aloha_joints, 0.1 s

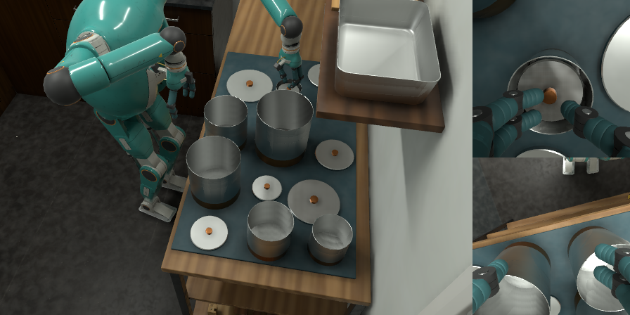R joints 126 89 -91 123 118 -91 -32, 353 -258 1114, 0 0 -100, 0 100 0, 82, tips 0 -50 146, 12 49 147, -12 49 147. L joints 110 39 -99 63 110 -76 18, 599 115 968, 6 0 -100, -91 42 -5, 16, tips 0 18 145, 12 -15 146, -12 -17 147. Torso joints 471. Base. Camera 844 -1069 2051, -22 57 -79, 93 36 0
[1.920, 0.677, -1.721, 1.096, 1.920, -1.319, 0.317, 0.13, 0.000, 0.018, 0.145, 0.012, -0.015, 0.146, -0.012, -0.017, 0.147, 2.196, 1.553, -1.585, 2.139, 2.066, -1.585, -0.561, 0.65, 0.000, -0.050, 0.146, 0.012, 0.049, 0.147, -0.012, 0.049, 0.147, 0.471, 0.000, 0.000, 0.000]

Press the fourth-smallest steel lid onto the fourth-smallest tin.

[1.946, 0.684, -1.724, 1.096, 1.937, -1.337, 0.312, 0.13, 0.000, 0.018, 0.145, 0.012, -0.017, 0.146, -0.012, -0.016, 0.146, 2.199, 1.554, -1.583, 2.140, 2.068, -1.587, -0.560, 0.66, 0.000, -0.051, 0.146, 0.012, 0.049, 0.147, -0.012, 0.049, 0.147, 0.471, 0.000, 0.000, 0.000]
